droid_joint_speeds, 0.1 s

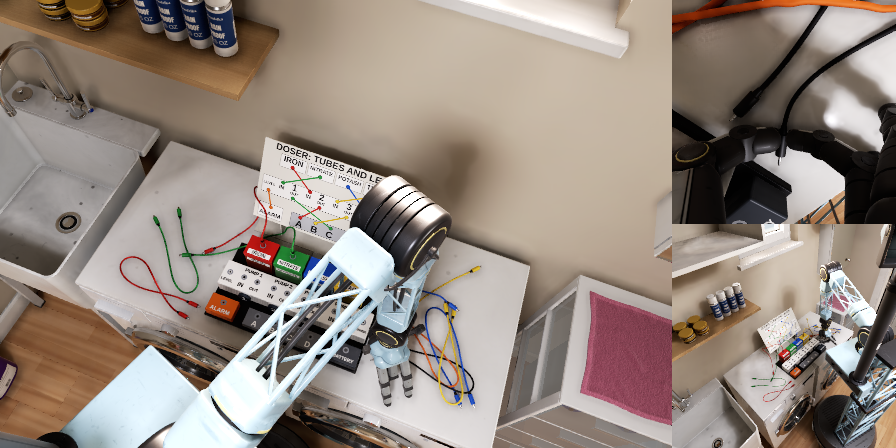R joints 3 63 -6 117 -107 -3 -138, 558 -86 7, -2 -5 -100, -50 -86 5, 4, tips 0 -15 157, 30 108 170, 0 12 159, -30 110 169. Torso joints 764. Base. Camera 169 -161 1401, 39 28 -88, 64 -76 5

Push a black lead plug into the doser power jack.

[-0.06, -0.04, -0.07, 0.03, 0.00, -0.06, 0.03, 1.00, 0.000, 0.016, -0.009, 0.000, -0.015, 0.004, 0.000, -0.025, -0.014, 0.000, 0.000, 0.000, 0.000, 0.000, 0.000, 0.00]
